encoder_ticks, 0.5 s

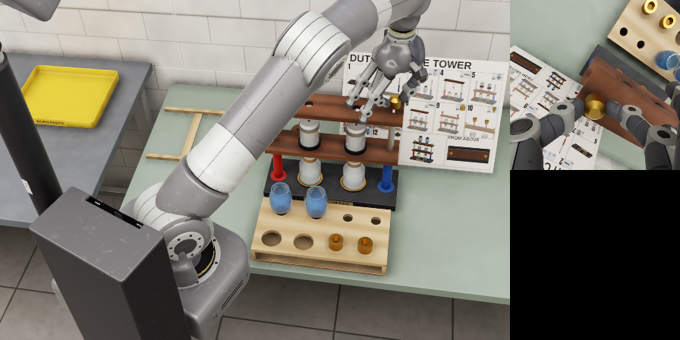R joints 32 44 33 76 -47 79 -162, 694 -135 339, 0 0 -100, -80 60 0, 23, tips 0 -24 175, 30 94 176, 0 21 178, -30 100 174. Torso joints 833. Base. Camera -469 -606 1451, 53 42 -74, 55 -83 -7
2414,2544,2423,2916,1516,2950,201,23,0,-24,175,30,94,176,0,21,178,-30,100,174,833,0,0,2048

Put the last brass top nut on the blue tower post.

2413,2553,2421,2924,1517,2931,213,8,0,-16,172,30,94,177,0,8,172,-30,100,175,833,0,0,2048
